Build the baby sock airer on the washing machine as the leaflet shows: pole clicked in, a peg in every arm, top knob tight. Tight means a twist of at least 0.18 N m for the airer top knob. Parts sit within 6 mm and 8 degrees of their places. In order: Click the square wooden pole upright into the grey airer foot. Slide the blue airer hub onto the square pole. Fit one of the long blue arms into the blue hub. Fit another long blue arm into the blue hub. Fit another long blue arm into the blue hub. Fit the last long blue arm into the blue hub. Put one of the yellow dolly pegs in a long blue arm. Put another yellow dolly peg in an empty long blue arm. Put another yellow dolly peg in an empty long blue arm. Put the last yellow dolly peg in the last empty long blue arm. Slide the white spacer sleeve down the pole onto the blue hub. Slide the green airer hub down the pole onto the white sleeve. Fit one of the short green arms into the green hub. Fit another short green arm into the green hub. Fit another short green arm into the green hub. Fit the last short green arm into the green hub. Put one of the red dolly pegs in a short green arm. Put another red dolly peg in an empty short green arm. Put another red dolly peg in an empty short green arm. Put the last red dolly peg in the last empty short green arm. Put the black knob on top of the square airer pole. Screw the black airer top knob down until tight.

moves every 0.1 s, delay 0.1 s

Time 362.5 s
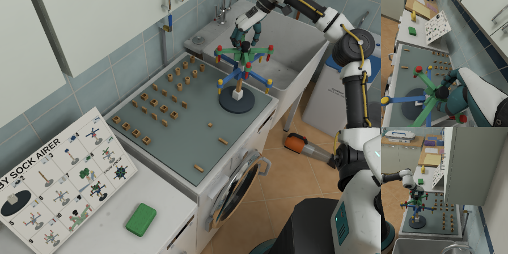C552 R551684492503600498406502466042t515518624i524575625m506575625r490541562l478540555e623651444

R500498496500485502500r500500502l500500502
R502499497500495501500r500500502l500500502
hold
Rr500500501l501500502
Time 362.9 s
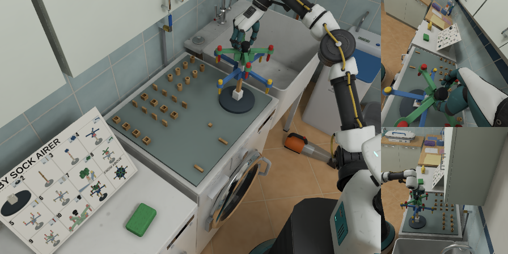C552 R550684492502600499414501450042t515519624i523575625m507575625r490540565l478539557e609650441

Rt500504500i500497500m500497500l501500502
R502498497501500500500t500505500i500496500m500495500
R503497497502501501500t500505500i500496500
Rt500504500i500496500m500495500
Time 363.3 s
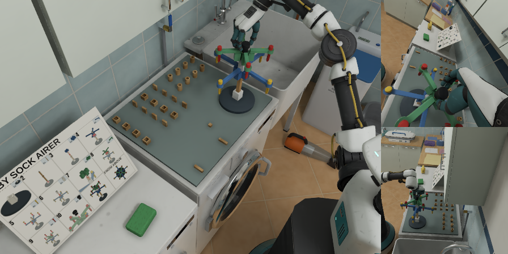C552 R551684492502600499414501450035t515522624i523572625m506571625r490540566l479539559e610650441

R503498497501502501500t500499500i500496500m500495500
R502499497500502501500i500496500m500495500
R501499498500503500500i500496500m500501500
R502499498500504500500i500496500
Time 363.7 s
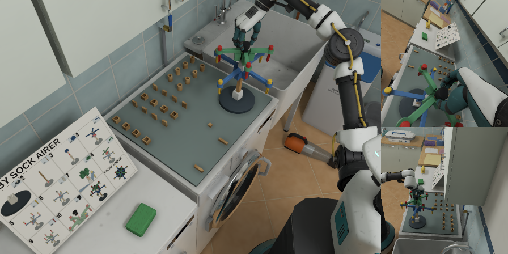C552 R551683492500600500412500452031t515522624i523567625m507567625r490540566l479539559e614649442

R502499498500506500500t500505499i500499499m500497499
R503499499500515500500t501511498i499497499m500493498r500500497l500500498
R503499499500524500500t501508499m500495499
R503499498500529500500t501508499i499495499m499495499r500500497l501500497
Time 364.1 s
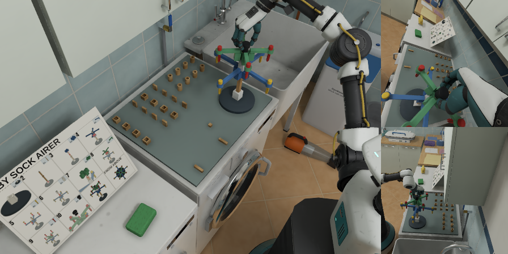C552 R551684492501600499406501466028t515525624i524567625m507568625r490540564l479539558e620651443

R502499498500531500500t501509498i499494498m499493498r500500497
R501499498501533500500t501510498i499493498m500491497r500500497l501501497
R501499498501533500500t502512497i499491498m500490497r500500497
R501498498501524500500t502514497r500500497l500500498
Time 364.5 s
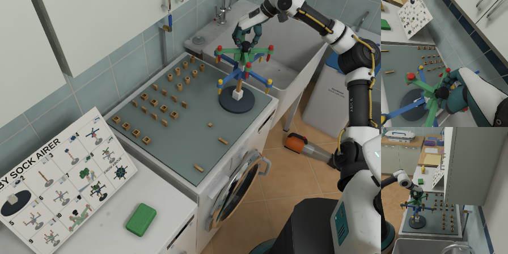C552 R551684492500600499400500509027t514526624i523567625m506568625r490540561l479540555e635665450

R501498499500511500500l500500498
Rt502512497i499493498m500492497r500501498l500500498
Rt501509498i499495499m500493498l500501498
Rr499501498
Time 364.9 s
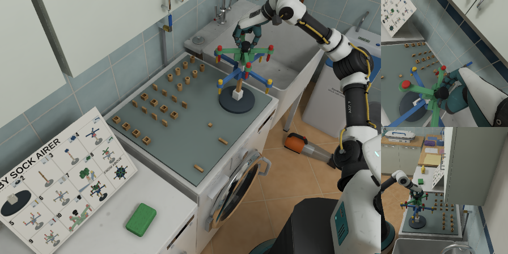C552 R551684492500600499403500524027t515525624i524566625m506567625r490541558l479540552e636675453

R502498498500499500500t501505499i500497499m500496499r500500499
R502498498500497500500t500501500i500499500m500499500r500499501l500499501
R502498498500494500500t500498500i500502500m500502500
R502499498500490499500t500496500i500504500m500504500r500500501
R502499498500483499500t500494500i500506500m500507500r500500502l501500502
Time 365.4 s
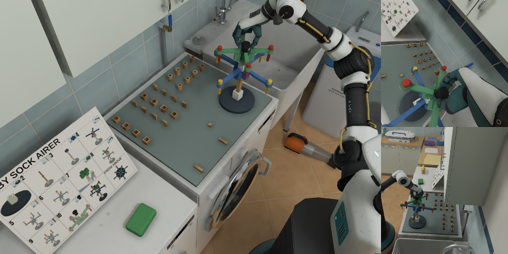C552 R551684492500600499402500521030t515524624i524568625m507569626r490540558l478540552e636673452

R501499499500475500500t500496500i500506500m500506499l501500503
R501498499500468501500m500503499r500501504l500499503
R500498499500467501500i500501500r500500504l500499503
R499497498500469501500r500500504
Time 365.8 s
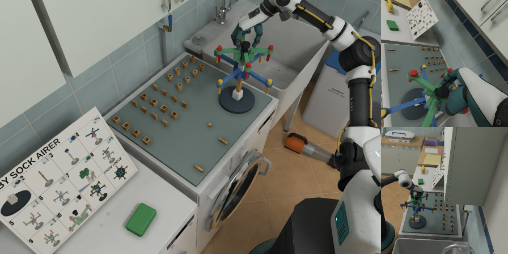C552 R552684492502600499401501489041t515519624i524575625m507576625r490540561l479539555e632659447

R499497498500471501500m500499500l500500502
R500497497500478501500r500500502
R500498497500489501500r500500502l500500502
hold
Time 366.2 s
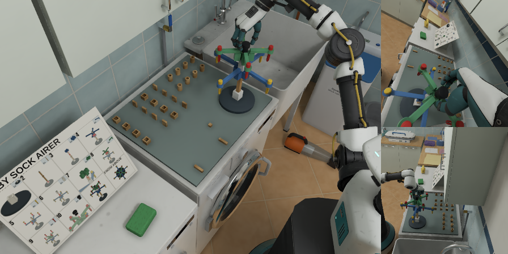C552 R551683492501600500412501452041t515519624i524575625m507575625r491540565l478538558e614649442

Rl500501501
hold
hold
hold
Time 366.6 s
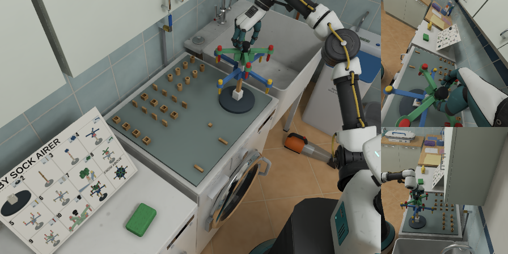C552 R551683492500600500414500450041t515519624i524575625m507575625r491540566l478539559e612649442

R501500497
hold
R502499497
hold
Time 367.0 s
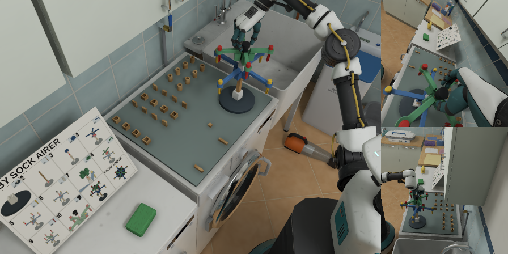C552 R551684492501600499414500450041t515519624i524575625m507575625r491540566l478539559e612650442

hold
Rt500505500i500495500m500496500
R502498497501501500500
Rt500505500i500495500m500496500
R502498497500502500500t500504500i500495500m500496500
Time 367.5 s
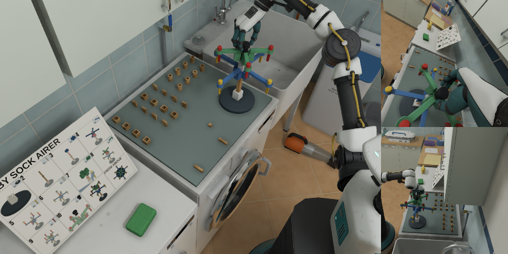C552 R551684492501600500413500450034t515522624i524571625m506572625r491540566l478539559e613649442

R501499498500502500500t500504500i500495500m500496500
R501499498500503501500t500499500i500494500m500495500
R501499498500504500500t501504499i499498499m500499499
R502499498500508500500t501512497i499496498m500497498r499500498l501500498
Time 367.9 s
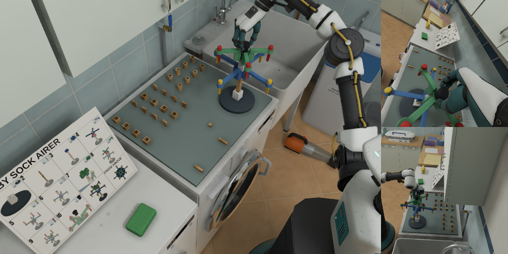C552 R551684492500600500412500453029t514523625i524566626m507568625r491540566l478539559e615650442

R503500498500517500500t502519496i499494498m499495498r500500497
R503499498500525500500t502518495i499492498m499493498r500500497l501500497
R502499498501530500500t503517496r500500497
R501499498501532500500t503515496i498491497m500492497r500500497l500500498
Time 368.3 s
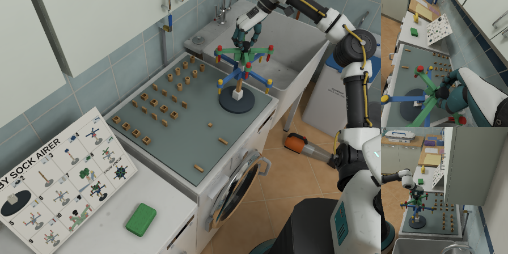C552 R552684492501600499404500472026t514527624i524567625m506569625r490540563l479539557e627654445

R500499498501534500500m500491497r500500497l500500498
R500499498500532500500r500500497l500501498
R500498498500521500500
Ri499491498r500501497l500501498
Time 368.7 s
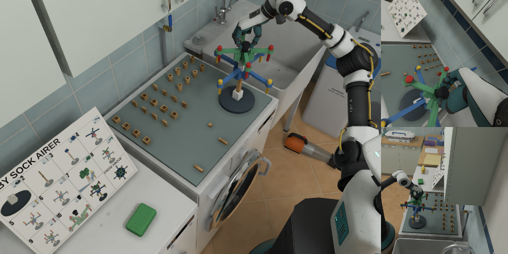C552 R551684491500600500401500517026t514526624i524567625m506568625r490540560l479540554e636672452

hold
hold
Rt503516496m500492498r499501499l500501498
hold
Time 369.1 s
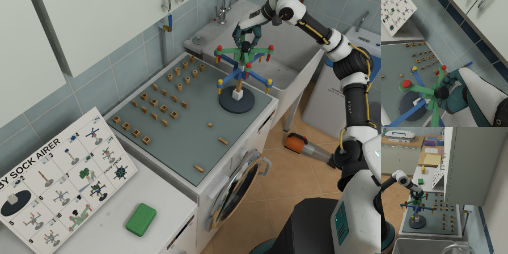C552 R551684491500600500403500524026t514526624i524567625m506568625r490541557l478541552e636675453

R501498499
R501497499r500502499
hold
hold
Rt502515496m500493497
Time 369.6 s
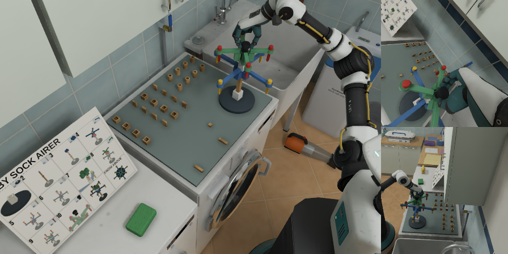C552 R551684492501600500403501524026t515526624i524567625m506568625r490543556l478542551e636674453

R501498498500498500500t501507498i499496499m500497499
R501498498500496500500t500499500i500501500m500501500
R502498499500492500500t500498500i500503500m500503500
R502498499500486500500t500496500i500504500m500504500
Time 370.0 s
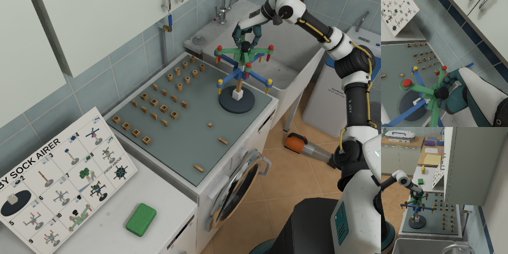C552 R551684492501600500402501520029t515524624i524568625m506569625r490543556l478542550e636673452

R502499499500477500500t500494500i500506500m500506500r500499502l500499502
R501499498500471500500m500504500r500497504l501498505
R501498498500467500500t500498500r500499504l500499504
R500497498500468501500r500499507l501498503
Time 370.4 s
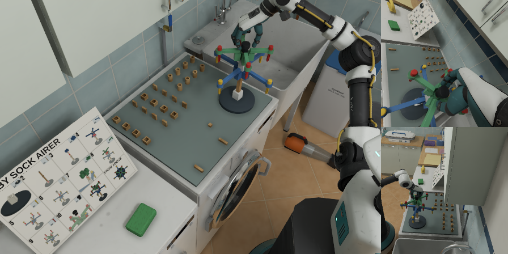C552 R552684492502600500401501487041t515519624i524574625m506575625r490541559l478540554e633661448

R499497498500470501500r500499505l501499504
R499498498500475501500r500499504l501499504
R500498497500485501500r500500502
R501498497500494501500
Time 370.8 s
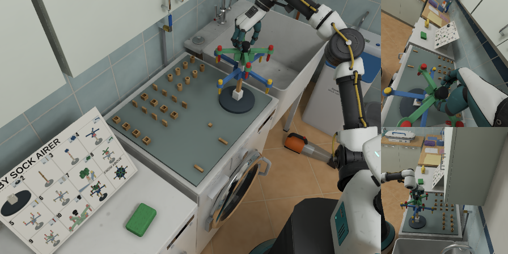C552 R551684492501600500413501451041t515519624i524575625m506575625r490540565l479539558e615650442

Rr500500501
hold
hold
hold
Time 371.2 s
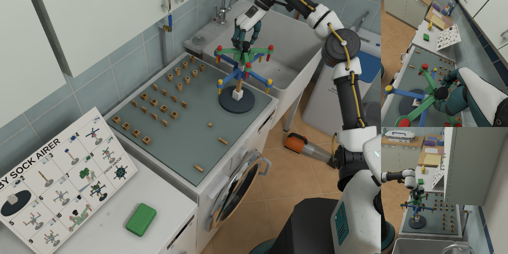C552 R551683492500600500414500449041t515519624i524575625m506575625r490540566l479539559e612649442

hold
R502499497
hold
R502499497
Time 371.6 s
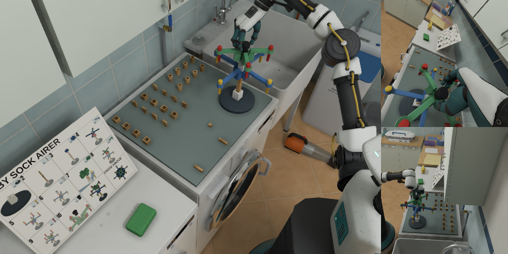C552 R551684492500600500414500449041t515519624i524575625m506575625r490540566l479539559e612649442

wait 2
R501499498500501500500t500505500i500495500m500495500
hold
R502499497500502500500i500495500m500495500
Rt500504500i500495500m500495500
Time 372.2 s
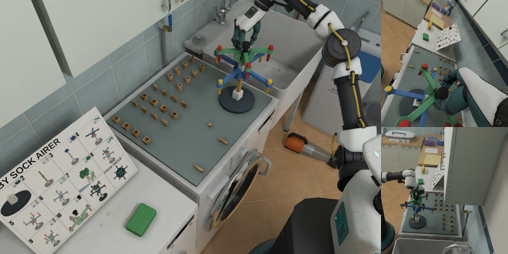C552 R551684492500600500413500450034t515523624i524571625m506571625r490540566l479539559e613649442

R502498497501502500500t500499500i500495500m500495500
R501498498501503500500i500495500m500499500
R502499498500505500500t501504499i499498499m500499499
R502499499500508500500t501512498i499497499m500496499r500500498l500501499
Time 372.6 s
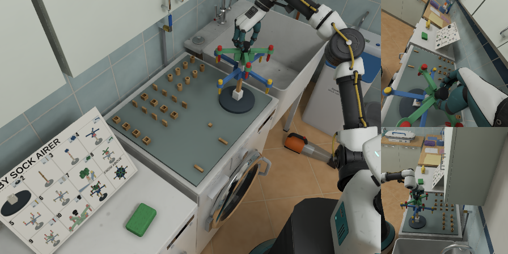C552 R551684491501600500412501453030t514522624i524566626m506567626r490540566l479539559e615649442

R503499499500516500500t502514497i499496498m500495498r500500497l501500497
R503499498500525500500i499495499m500494498r500500497l501500497
R502499498500530500500t501511498i499493499r500500497l501500497
R501499498501532500500t501512497i499491498m499491497r500500497
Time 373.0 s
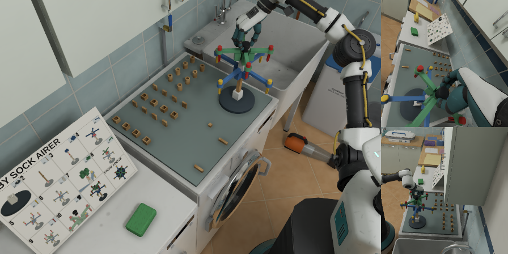C552 R552684492501600500404501472027t515526624i524567625m507568625r490540563l479539557e627653445

R501499498501534500500t502514497m499490497r500500497l500500498
R500499498501532500500t502515496i498490497r500500497l500500498
R500498498500521500500l500501498
R501498498500509500500r500501497l500501498
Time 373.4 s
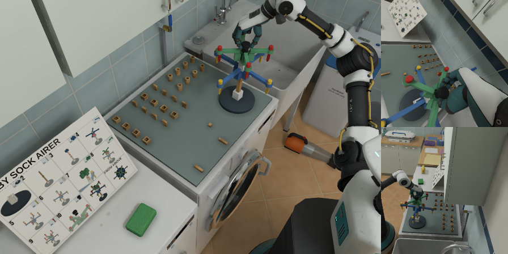C552 R551684492500600500401500517026t514526624i524566625m506568625r490540560l479539554e636672452

hold
hold
Rr499501499l500501499
hold
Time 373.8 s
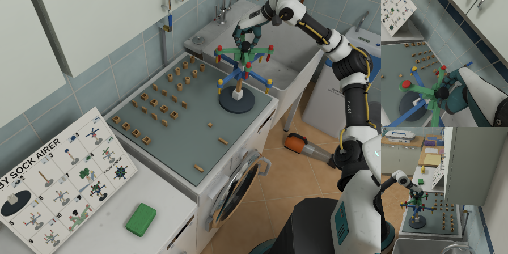C552 R551684491500600500403500524026t514526624i524566625m506567625r490541557l479540552e635676453

hold
R502497499r500501499l500501500
hold
hold
Ri499492498
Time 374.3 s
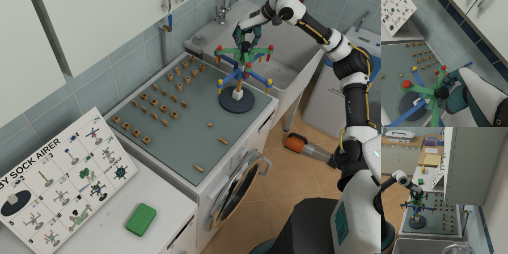C552 R551684492500600500403500524026t514526624i524566625m506567625r490542556l478542551e636675453

R501497499500498500500t501507499i499496499m500496499
R501497499500496500500t500499500i500501500m500501500
R502498499500491500500t500498500i500502500m500502500
R502498499500486500500t499496500i500504500m500504500
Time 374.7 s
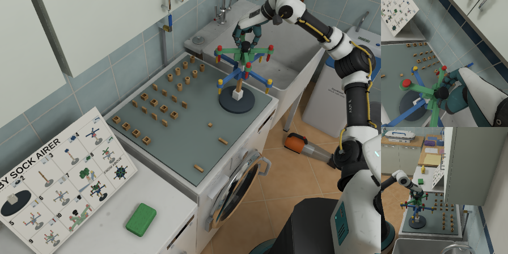C552 R551684492501600500402501520029t515524624i524568626m506569626r490542556l478542551e636673452

R502499499500478500500t500494500i500507500m500507500r500499502l500499502
R501499498500471500500t500496500i500507500r500499504
R501498498500467501500i500503500m500503500r500497505l501498505
R500497498500468501500r500499506l501499503
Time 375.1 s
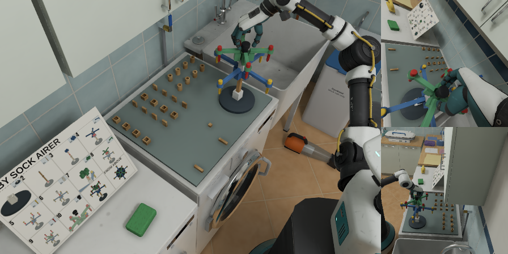C552 R552684492501600500401501488041t515519624i524576626m506575626r490541559l478541553e634661448

R500497498500470501500
R499498497500475501500r500501503l500500502
R499498497500484501500r500500502
Rr500500502
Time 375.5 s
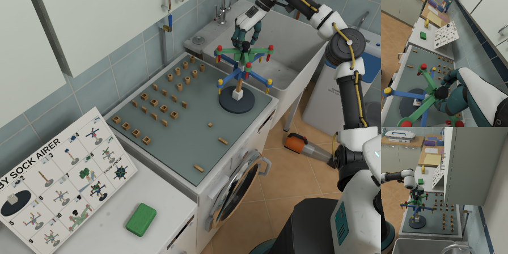C552 R551683492500600500413500451041t515519624i524575626m506575626r490540564l478540557e616650442

Rm501499500l500500502
hold
hold
Rl501499501
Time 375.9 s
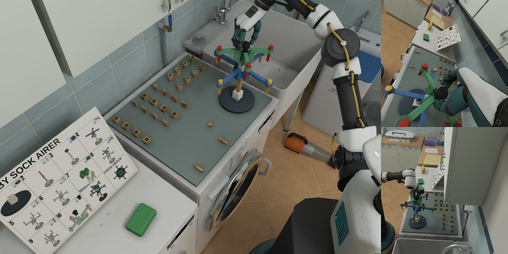C552 R551683492500600500414500449041t515519624i524575626m507575626r490540566l478540559e612649442

hold
R501500497
hold
hold
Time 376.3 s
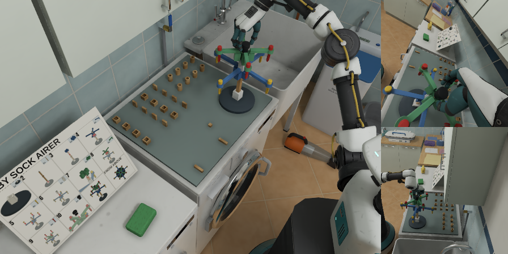C552 R551684492500600500414500449041t515519624i524575626m507575626r490540566l479539560e612649442

hold
R502498497501501500500t500504501i500494500m500494500
hold
R503498497500502500500t500505500i500494500m500494500
R502499498500502500500t500506500i500494500m500494500
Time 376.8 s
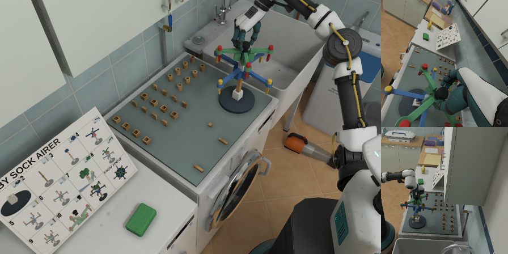C552 R551684492500600500413500450034t515522625i524571626m507570626r490540566l479539560e614649442

R502499498500502500500t500506500i500494500m500499500
R502499498500502500500t500502499i500498499m500498499
R502499498500504500500t501508498i499497499m499495498r500500499l500500499
R502499498500508500500t502514496i499494498m499492497r500500497l500500497
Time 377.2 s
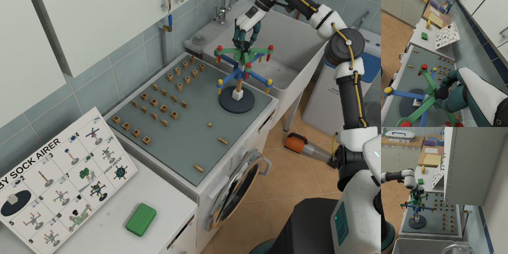C552 R551684492500600500412500452029t514524625i524567626m507568626r490540566l479539560e615650442

R502499498500517500500l501500497
R502499498500525500500i499493498r500500497
R502499498501530500500m500492497r500500497l501501497
R502499498501532500500t502515496i498491498m500490497
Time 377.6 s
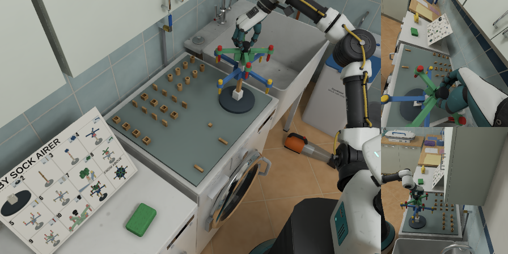C552 R552684492501600500404501472027t514526624i524567625m506568625r490540563l479539557e626653445

R501499498501534500500t502517496i498490498r500500497l500500498
R501499498500532500500r500500497l500500498
R501498498500522500500m500489496l500500498
Rr500501498l500501498
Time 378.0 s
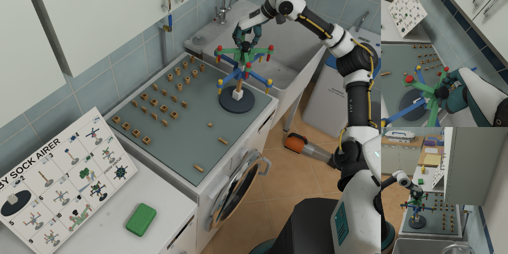C552 R551684491500600500401500516026t514526624i524566626m506568626r490540559l479540554e636672452

Rt503514497i499492498m500491497
Rt503512497i499493498m499492497r500501498l500501499
Rt503511497i499494498
R502498499500499500500t501506499i499497499m500496499r500501500
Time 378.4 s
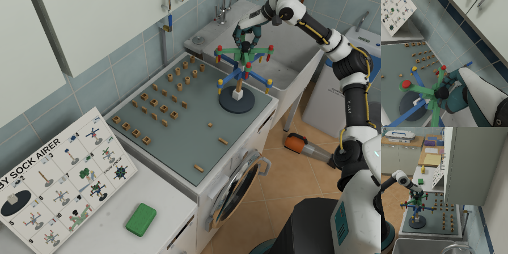C552 R551684491500600500403500524026t514526624i524566626m506568626r490541557l479541552e636676453

R501498498501497500500t499500500i500500501m501500500r500500501
R502498498501493500500t499498500i500502500m501503500
R502499498500488500500t500496500i500504500m500504500
R502500499499481500500t500493500i500509499m500507500r500500502l500499501
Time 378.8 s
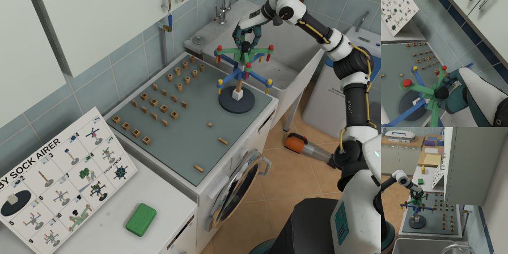C552 R551684491500600501402500520030t514524625i524568626m507569626r491541557l479541551e636674453

R502499499500473500500t501495500i499508499m500506499r500498503l500498505
R501498499500468500500i499504500m500503500r500499506
R500497498500467500500t501500500i500499500m500499500
R499497498500469501500m500499500l501500502
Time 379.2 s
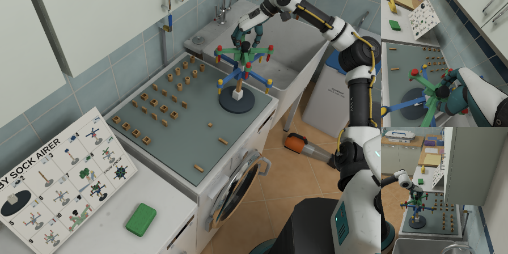C552 R552684492501600500401501486043t515518624i524577625m507576625r491540561l478539555e632659447

R499497498500471501500i500499500r499500502
R500498498500480501500l500500502
R500498497r500500502l500500502
hold
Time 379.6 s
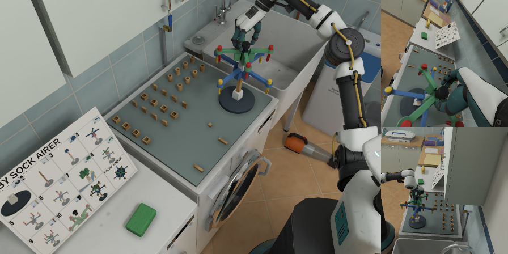C552 R551684492501600500413501451042t515519624i524575625m507575625r490540565l479539558e614649442

Rl500500501
hold
hold
Rt500505500i500495500m500495500
